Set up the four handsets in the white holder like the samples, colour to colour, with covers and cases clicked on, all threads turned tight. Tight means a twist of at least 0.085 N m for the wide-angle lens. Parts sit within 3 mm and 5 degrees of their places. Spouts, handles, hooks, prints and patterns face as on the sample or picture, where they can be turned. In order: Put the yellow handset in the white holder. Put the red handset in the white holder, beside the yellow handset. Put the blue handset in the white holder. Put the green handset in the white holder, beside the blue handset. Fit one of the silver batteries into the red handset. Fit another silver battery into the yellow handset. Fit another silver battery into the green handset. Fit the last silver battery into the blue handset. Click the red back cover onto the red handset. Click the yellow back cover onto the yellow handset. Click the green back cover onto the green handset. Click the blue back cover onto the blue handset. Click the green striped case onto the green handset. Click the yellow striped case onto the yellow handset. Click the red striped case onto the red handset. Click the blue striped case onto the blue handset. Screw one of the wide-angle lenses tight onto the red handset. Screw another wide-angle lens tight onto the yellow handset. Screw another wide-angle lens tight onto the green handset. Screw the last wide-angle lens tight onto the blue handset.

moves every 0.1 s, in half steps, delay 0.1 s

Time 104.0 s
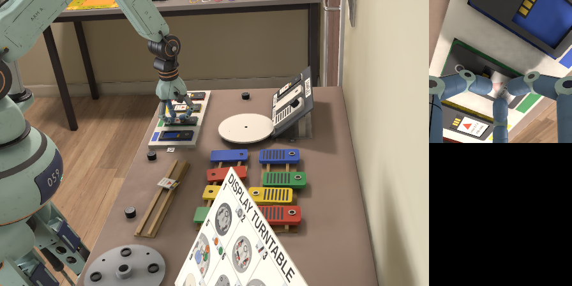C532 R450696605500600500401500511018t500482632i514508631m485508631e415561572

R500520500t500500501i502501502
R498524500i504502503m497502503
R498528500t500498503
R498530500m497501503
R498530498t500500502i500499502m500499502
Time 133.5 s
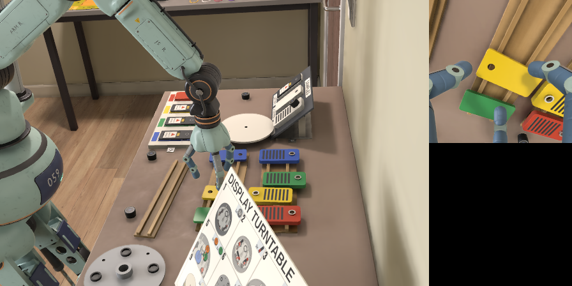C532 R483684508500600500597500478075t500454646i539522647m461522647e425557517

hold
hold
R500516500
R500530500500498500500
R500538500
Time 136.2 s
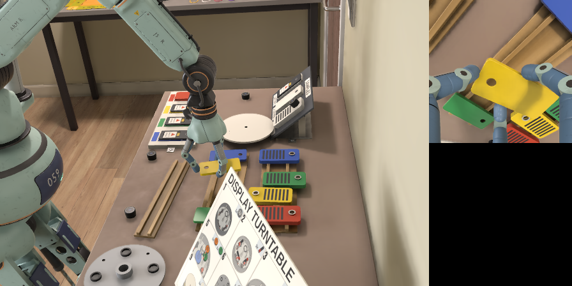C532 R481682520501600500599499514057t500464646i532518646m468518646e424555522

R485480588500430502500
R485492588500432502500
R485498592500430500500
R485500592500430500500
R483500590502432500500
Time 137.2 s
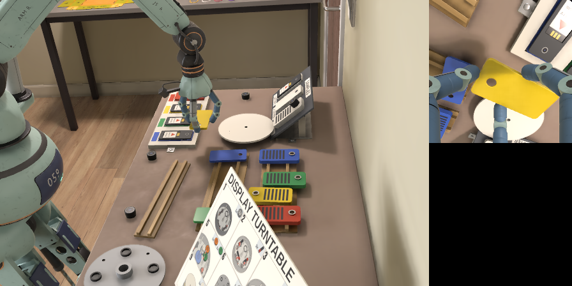C532 R472678569500600499509500600057t500464646i532518646m468518646e418551547

R485500592500432500500
R485500590500432500500
R485500590502430500500
R483502592502430502500
R483508592500430500500
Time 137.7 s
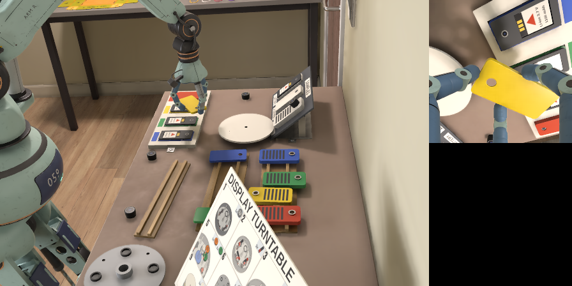C532 R467678594500600500446500584057t500464646i532518646m468518646e416553560

R485518588500432500500
R486530582502432500500
R486536578502434500500
R488536574502438500500
R490530558502450500500
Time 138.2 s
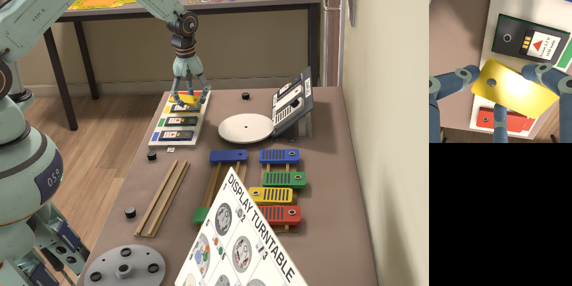C532 R463685618500600499406500534057t500464646i532518646m468518646e416562574

R493520540502466500500
R497510520502482500500
hold
R500500500
hold
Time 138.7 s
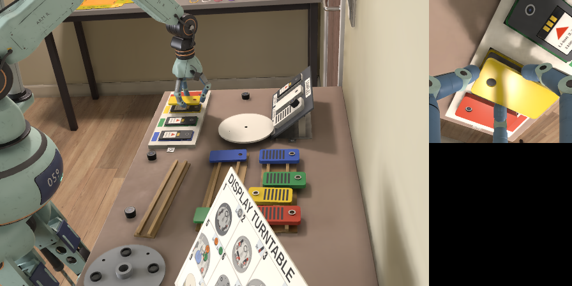C532 R462689625500600500401500512057t500464646i532518646m468518646e416569580

R500500500
R502510500498500498500
R502520500496500498500
R502522500496502498500
R502520500
R500516500
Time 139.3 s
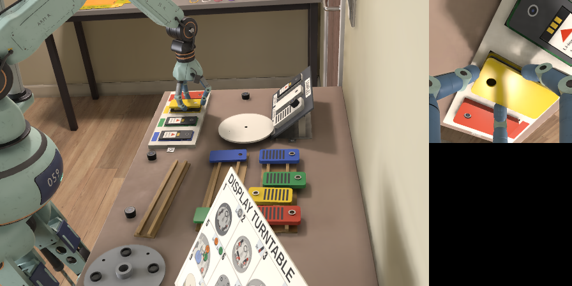C532 R462692625501600498401501512057t500464646i532518646m468518646e416571581

R500514498
hold
hold
R500502500498500500500t500502499i495499499m505499499
Rt500501500i498500500m502500500
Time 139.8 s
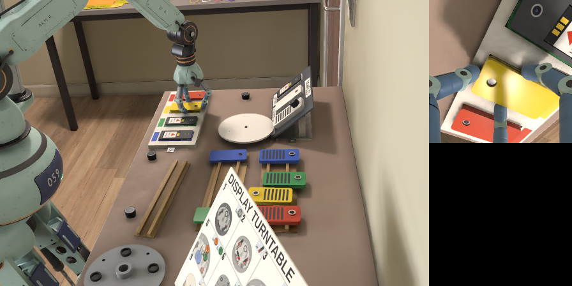C532 R462695625501600498401501513057t500464646i532518646m468518646e417573581

Rt500499500i501500500m499501500
Rt500497500i503501500m497502500
Rt500497500
Ri501501500
R500500500m497502501
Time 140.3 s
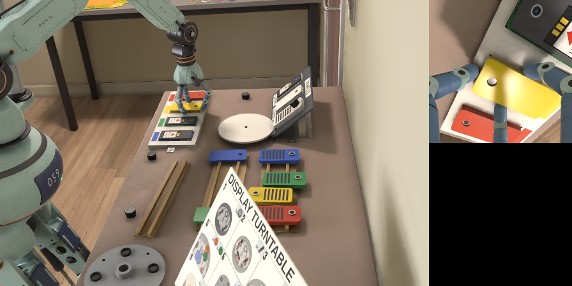C532 R462695625501600498401501513061t500461646i535519647m467519646e417573582

R500492500t500499500m496502501
R498482500
R496482502t500499500m499500500
R494486502t500506500i495497500m505497500
R492492502502498500500t500512500i489494500m510494500
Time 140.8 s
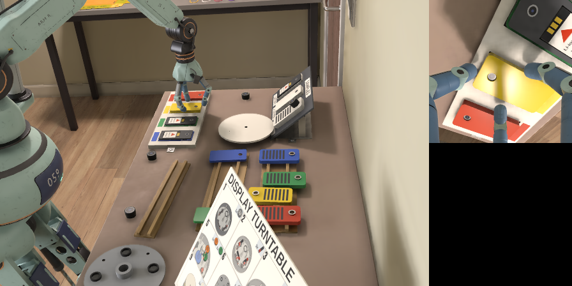C532 R462692625501600497401502513065t500460646i535520647m464521646e416571581

R492496500t500512500i489494500m510494500
R492498500t500507500i491495500m510494500
R492500502500500502500t500505500m504498500
R490502502502500502500m504498500
R490502502t500503499i496498498m504498499
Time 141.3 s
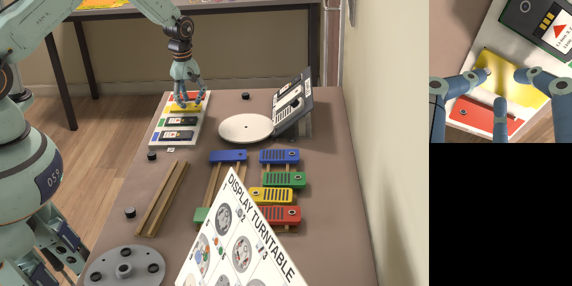C532 R460691625501600498401501512037t500474646i523513647m476513646e415569581

R492502502t500508497i489494495m510494496
R494502502t500502499i497499499m502499499
R492502502t500504499i495497498m505497498
R492502502502498500500t500496502i506503503m496502502
R494508500
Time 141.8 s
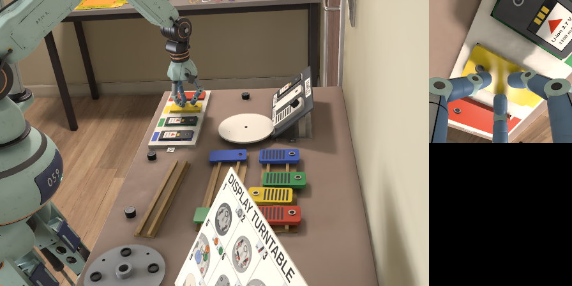C532 R457691626500600499401501512023t500479645i516509644m483510644e414568581

R498512498
R500516500
R500522500i502501501m499501501
R500528500t500498501
R500532500i503501501m498501501
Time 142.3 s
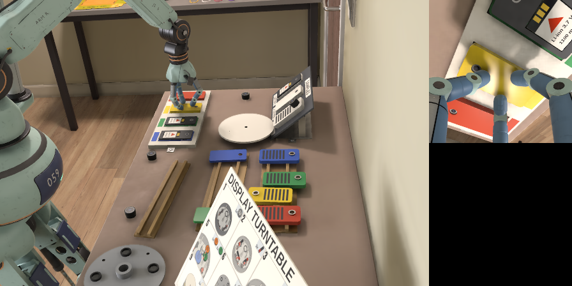C532 R456693626501600500401501511030t500477646i519511645m480511646e414569581

R500536500t500497502i503501502m498501502
R500538500t500498501m498501501
Rt500501500i497498500m503498500
Rt500503499i495496499m505496499
R500530500t500499500i499498500m502498500
R500520498t500493501i506503501m495502501
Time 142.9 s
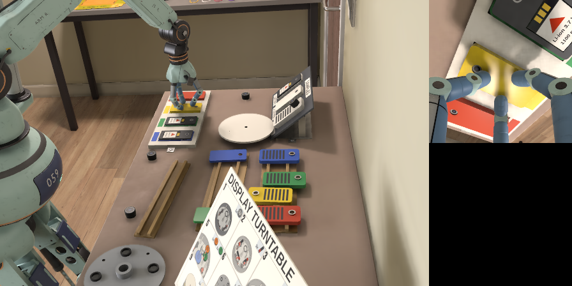C532 R457693626501600501401501511029t500478645i519512644m480512645e415569582

R500504498t500488502i511506502m490505502
R500490498t500487503i512507503m489505503
R500476500t500487503i511507503m489506503
R500468500t500495501i505503501m495503501
R500474500t500500499i501500500m499500500
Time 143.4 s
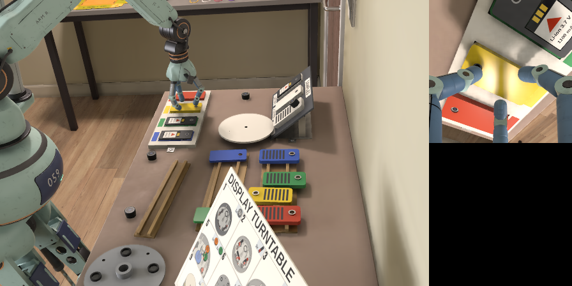C532 R457691626500600500401500511052t500465647i529517647m471517647e414567581

R500484500t500502500i499499500
hold
Rt500501500m501500500
hold
hold
R502492484500506500500t500488500i510506500m491505500
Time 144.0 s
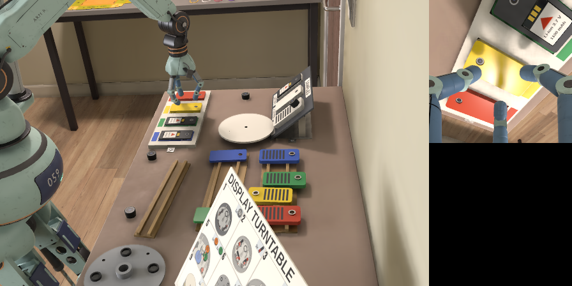C532 R457687626500600500401500511053t500466647i530517647m470517647e413565580

R507482464500514500500t500482500i515509500m485508500
R512472440500522500500
R514468422500528502500
R517472410500532502500t500498500
R517480404498532500500
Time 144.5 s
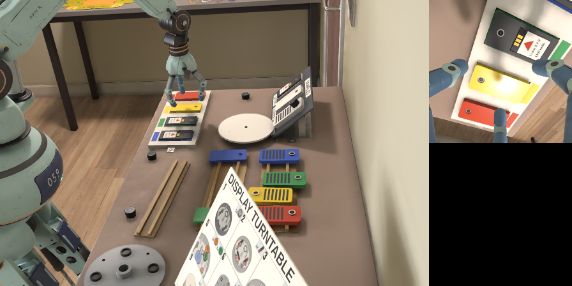C532 R459681614500600500404500526086t500449647i544525647m456525647e413558572

R517488402498532500500
R519494403500532500500
R519498403500532500500
R519500403498532500500
R519502401498534500500
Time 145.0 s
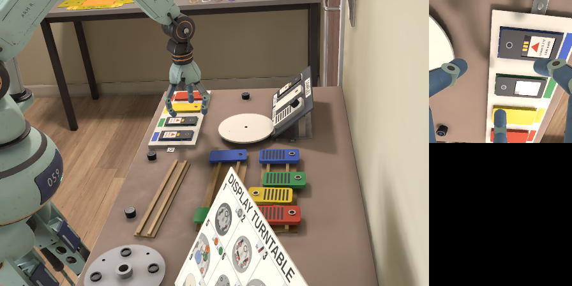C532 R464678587500600501416500555087t500448647i545526647m455525647e415550557

R519500401498532500500
R519500401500532500500
R519500401500532500500
R519500403498532500500
R519500403498532500500
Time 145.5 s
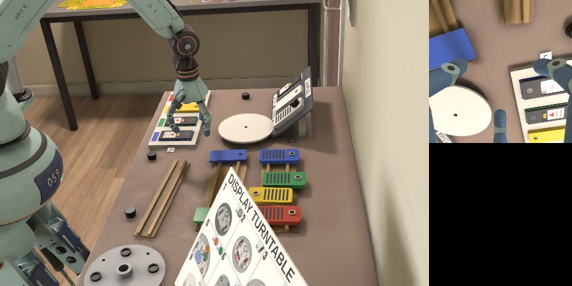C532 R470678559500600501437500578087t500448647i545526647m455525647e417548543

R519500401498532500500
R519500401500532500500
R519500403500532500500
R519500401498532500500
R517500400498532500500
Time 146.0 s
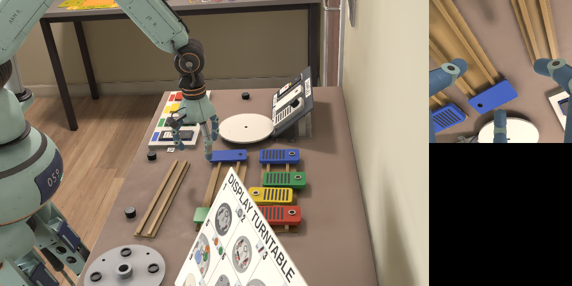C532 R475678532500600501464499593087t500448647i545526647m455525647e419549529

R519502401498532500500
R519506403500532500500
R519508405500532500500
R517516406498532500500
R515524414498530500500
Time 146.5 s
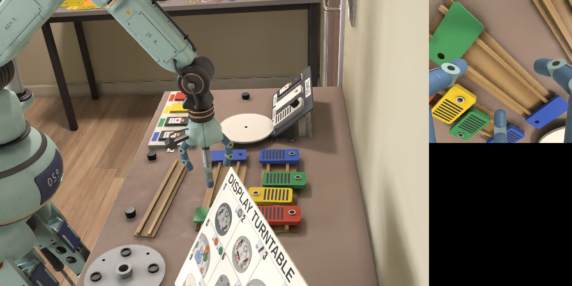C532 R481679505500600501495499600087t500448647i545526647m455525647e422554515

R512524432498524500500
R509520456500516500500
R505510478500508500500
hold
R500500500
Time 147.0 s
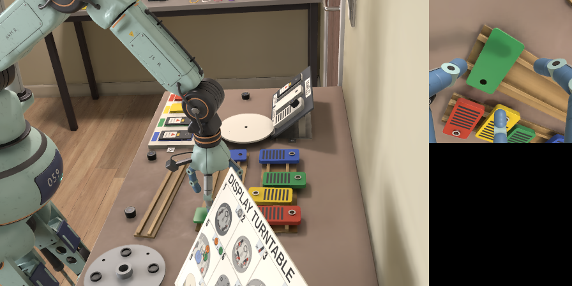C532 R484684489500600501514499599087t500448647i545526647m455525647e425560506

hold
R500502500
R498514500
R498528500
R500538502
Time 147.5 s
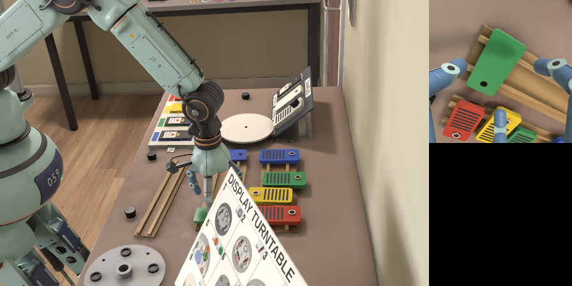C532 R483686489500600500514500599087t500448647i545526647m455525647e425561506

R500540502
R498534500
R498526500
R500516500
R500506500
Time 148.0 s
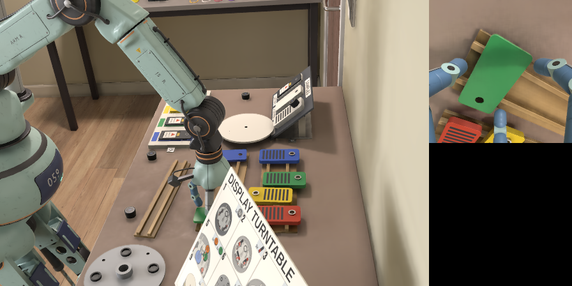C532 R483695489500600500514500599087t500448647i545526647m455525647e429567505

hold
Rt500506500i495497500m505498500
R500500500500502500500t500512500i490494500m510495500
Rt500512500i490494500m510494500
Rt500512500i490494500m510494500
Rt500501500i499499500
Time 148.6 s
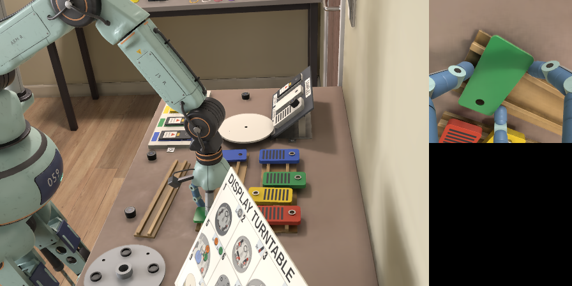C532 R483696489500600500515500599071t500457647i537522647m462522647e429567505

Rt500504499i497496499m504496499
R500500500i496496498m504496498
Rt500506498m502497498
Rt500505499i497497499
Ri498497500
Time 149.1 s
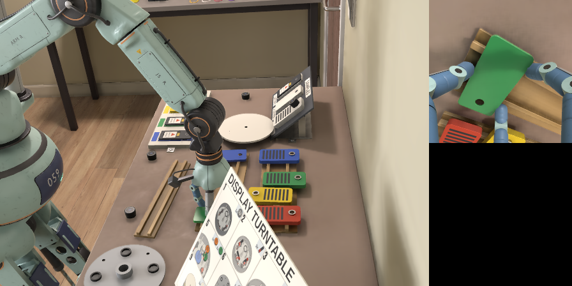C532 R483695489500600500515500599067t500457647i535521646m465521647e429567505

hold
R500496500
R500480500i499496499m502496500
R498464506
R493450528
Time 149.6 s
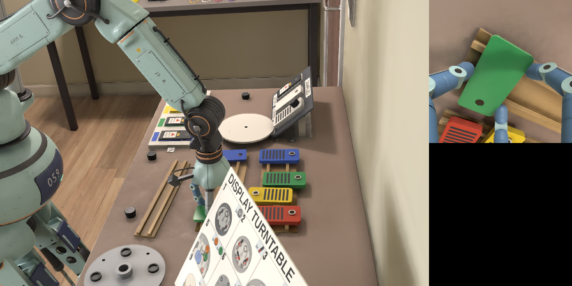C532 R483694489500600500515500599067t500457647i535521647m465521646e428566506

R488444552
R482450573500498500500
R479460587m501496500
R477472593
R477482597
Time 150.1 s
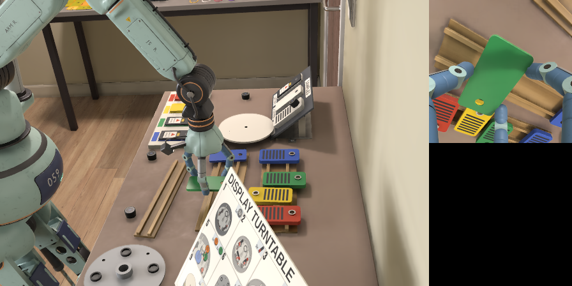C532 R479680505500600500514500599067t500457647i535521646m465521647e422554515

R477492599
R477498599
R475500597500498500500
R475500599
R475500599
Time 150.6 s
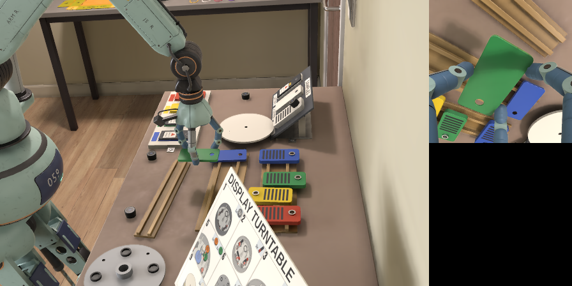C532 R473678529500600500514500599068t500457647i535521646m465521647e418548529

R475500599
R477500599
R477500599
R475500601502498502500
R475500599
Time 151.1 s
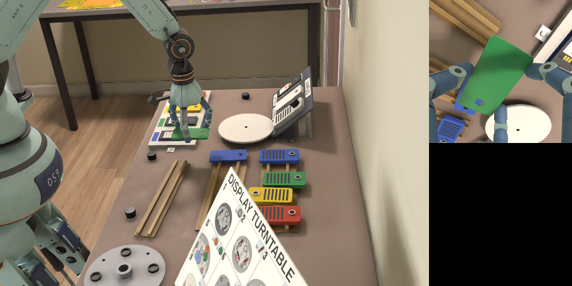C532 R466678559501600499513501599068t500457647i535521646m465521647e415546543

R477504599
R475508599
R475516597
R477524595
R477534591500498500500
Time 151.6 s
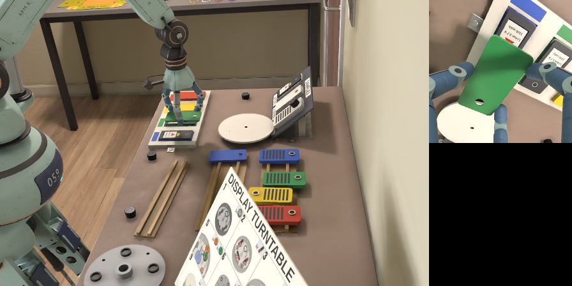C532 R459679584500600500512500599068t500457647i535521646m465521647e413549558

R480538583
R484532564
R491522544
R495512522
hold
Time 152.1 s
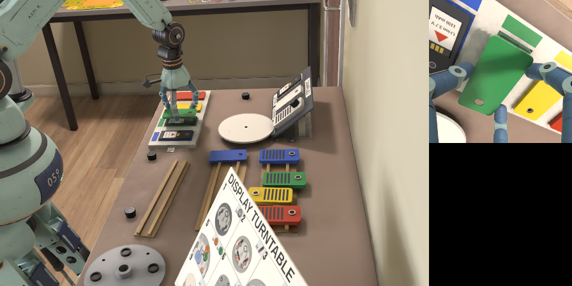C532 R454688606500600499511501599068t500457647i535521646m465521647e414558571

R500500500502500500500
hold
hold
R500510500
R502520500498500498500
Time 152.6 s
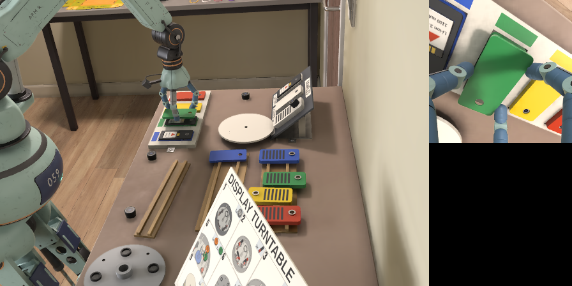C532 R453689607500600500511500599068t500457647i535521646m465521647e414558571

R502522500
R500518500
R500516498
R500514500
R500508500
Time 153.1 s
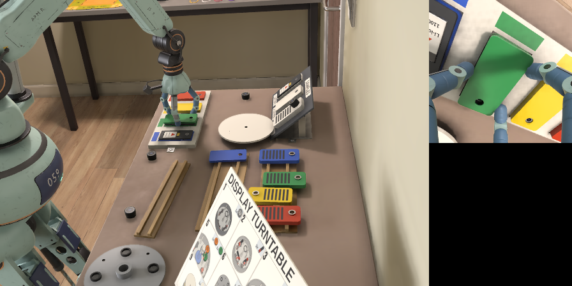C532 R454694607501600499511501599068t500457647i535521646m465521647e415561573

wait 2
Rt500503499i500498500m501498499
Rt500499500i500500501m501500500
Rt500498500i502501500m498501500
Rt500496500i504502500m496502500
hold
Ri504502500
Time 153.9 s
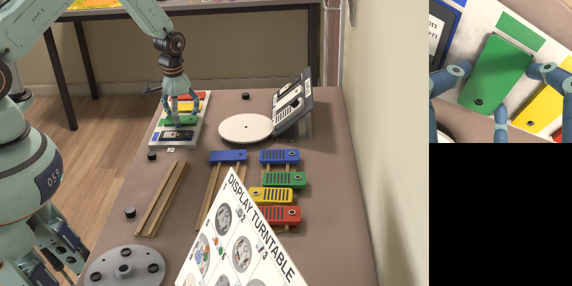C532 R454695607501600499511500599070t500454647i535521646m464521646e416562573

Rt500500501m497501500
Rt500501500i503502500
R500496500m498501501
R500486500m498501501
R500482500
R502484500i500500501
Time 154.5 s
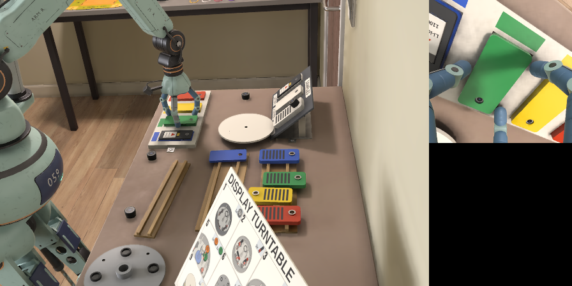C532 R454693607501600499511501599078t500453647i540524646m459523647e415561573

R502488498t500512500i490494501m510494500
hold
R500498498t500512500i490494500m511494499
R500500498t500505499i496497499m505497499
R500500498t500510497i488493496m512493496
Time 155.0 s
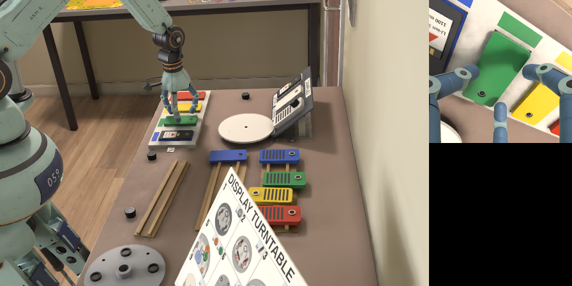C532 R454691607501600499511501599059t500463647i532519647m467519647e414559572

R500500498t500505500i496497500m504498500
Ri498499501m503498501
R502502498502498502500t500504499i494497499m506496499
Rt500517493i479488490m522488490
R500502498500500500500t500499501i500500501m499501501
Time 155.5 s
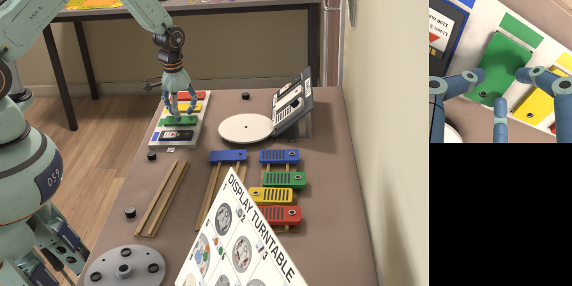C532 R454691606500600500511500599039t500473646i524514646m477513646e415559571

R500502498
R500502498i511506505
R500506498
R500510498m498501500
R500514500
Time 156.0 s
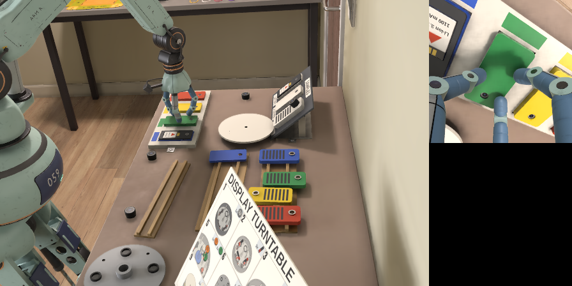C532 R454692606500600500511500599039t500472647i523514647m476514647e415560571

R500520500
R498526500
R498530500
R498534500i501501501
R500538500t500502500i498499500m502498500
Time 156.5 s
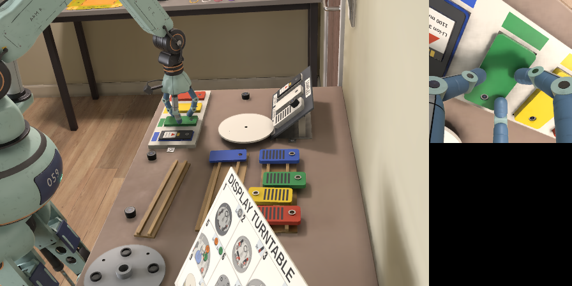C532 R454693606501600500511500599039t500472646i524514646m476514646e416561572

Rt500505499i493496499m506496499
R498538498t500510497i488493496m512493496
R498534498t500508498i490494497m510494497
R500524500t500499501i501500501m499500501
R500508506t500489503i514508504m486507504
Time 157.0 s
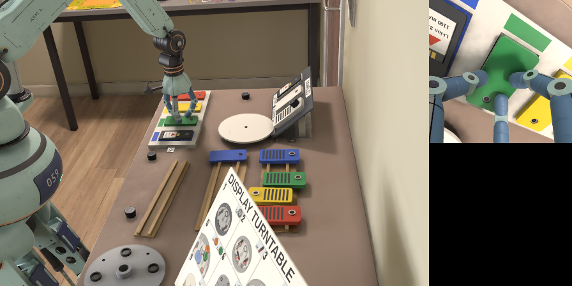C532 R454694605500600499511501599024t500476643i515509642m485510642e416561572

R500494506t500486503i518510504m482509504
R500480502t500485503i518510503m482510503
R500470500i513507502m486508502
R500472500t500498501i504502501m496502501
R500480500t500501500i499500500m501500500
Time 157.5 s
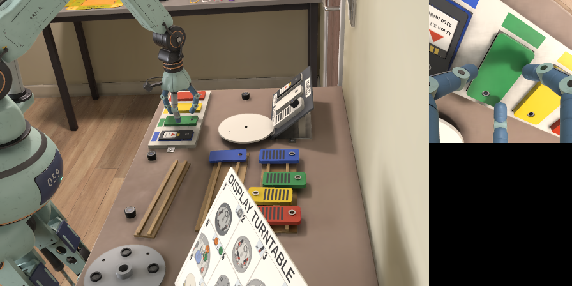C532 R454690606500600499511501599063t500461647i534520646m466520647e414558571

R500488500t500502500i498499500
Ri498499500m502499500
Rm501499500
hold
hold
R508492488500486500500t500494500i505503500m496503500
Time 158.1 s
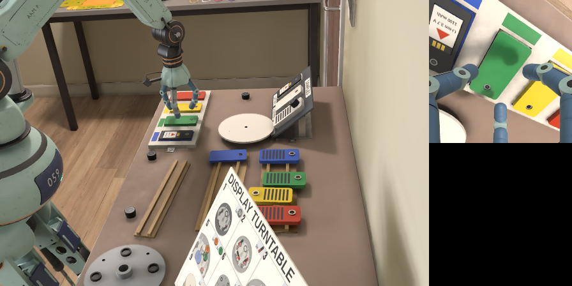C532 R454686606500600500511500599060t500462647i533519647m467519647e413556570

R517482474500470500500
R527470459500452500500t500496500m496502500
R536464447500438500500
R542466439500432500500
R544474435500430500500
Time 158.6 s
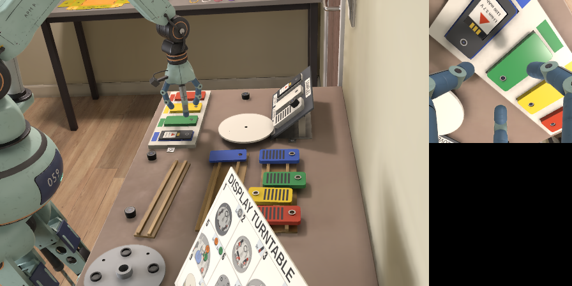C532 R460680597500600500476500597070t500457647i537522647m463521647e414553563

R548484431500428500500
R550496429500428500500
R550502427498428500500
R548502429498428500500
R548500431500428500500
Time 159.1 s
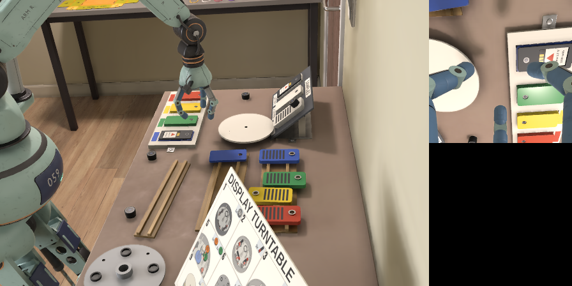C532 R473677578500600500421500561071t500457647i538522647m462521647e418552552

R546500433500432498500
R536500447500446498500
R525500465500462500500
R513500482500480500500
hold
